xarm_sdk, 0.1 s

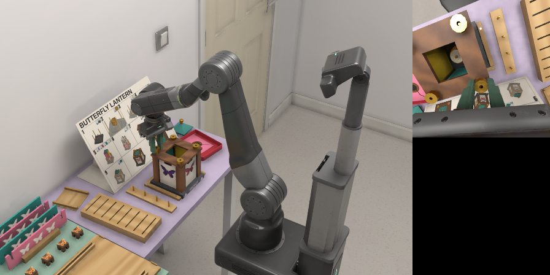R 527 -63 174, 0 0 -100, 25 97 0, 22. Base. Camera -444 1200 1378, 42 -69 -59, -85 -52 1
arm.set_servo_cartesian([526.5, -62.7, 173.7, -180.0, -0.1, 165.3])
arm.set_gripper_position(172)
base.move(0.0, 0.0, 0.0)

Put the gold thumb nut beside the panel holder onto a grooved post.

arm.set_servo_cartesian([526.2, -62.5, 167.1, -180.0, 0.0, 165.3])
arm.set_gripper_position(2)
base.move(-0.1, -0.1, 0.0)
